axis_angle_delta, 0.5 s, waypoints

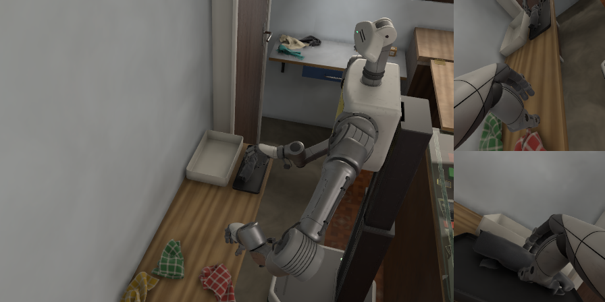R 468 -172 54, 59 10 -80, 81 -3 59, 34, tips 13 18 134, 25 67 135, 7 68 136, -11 67 132. L 397 328 82, 15 9 -98, -50 87 0, 39, tips 14 -23 134, 25 -79 135, 7 -79 135, -12 -79 131. Base. Camera 178 1222 1371, 21 -72 -66, -96 -29 1

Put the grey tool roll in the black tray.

right position: -1.0 0.0 -0.9; rotation: -0.01 1.00 0.02 7.8; gripper: 1.9; thumb: 0.2 2.2 -0.4; index: -0.1 -0.9 -0.3; middle: 0.0 -0.6 -0.2; ring: 0.0 -0.3 -0.1
left position: 0.0 0.0 0.0; thumb: 0.0 0.0 0.0; middle: 0.0 0.1 0.0
base: 0.0 0.0 0.0
